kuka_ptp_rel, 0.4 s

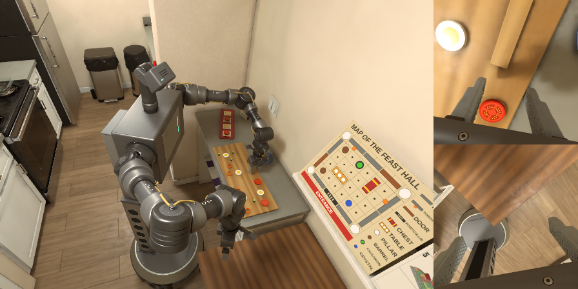R joints -56 134 48 119 -65 12 157, 458 -349 261, 0 0 -100, 0 -100 0, 110. L joints 83 26 -111 84 -65 -3 -87, 548 236 58, 0 0 -100, 82 58 0, 53. Torso joints 925. Base. Camera 461 -805 1217, -11 72 -69, 98 19 4

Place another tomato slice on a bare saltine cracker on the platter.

R: PTP_REL {A1 0.03, A2 0.10, A3 0.06, A4 0.13, A5 -0.02, A6 0.00, A7 0.21}
L: PTP_REL {A1 -0.41, A2 -7.98, A3 0.58, A4 -8.89, A5 -0.87, A6 2.66, A7 -0.23}
